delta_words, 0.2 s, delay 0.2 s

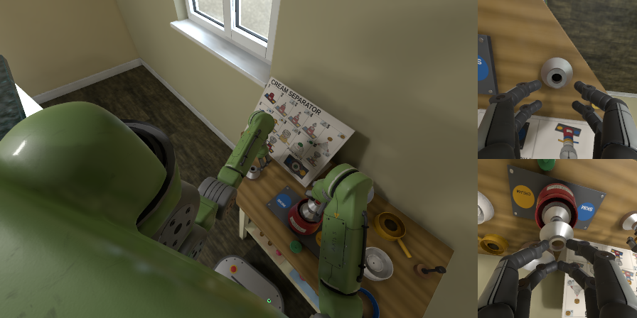R 280 608 254, 19 94 29, -82 0 57, 23, tips 18 -19 147, 18 21 147, -18 6 142, -18 -6 142. L 78 737 481, 0 100 0, -72 0 70, 50, tips 18 34 147, 18 -33 147, -18 -33 146, -18 33 147. Base. Camera 1586, 0 83 56, 100 0 0

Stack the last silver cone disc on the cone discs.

R right 2 down 15 near 1 tipleft 2 close 15t500516493i500476490m500492496r500508496 L right 0 open 1t500500500i500499500m500500500r500500500 B500500500
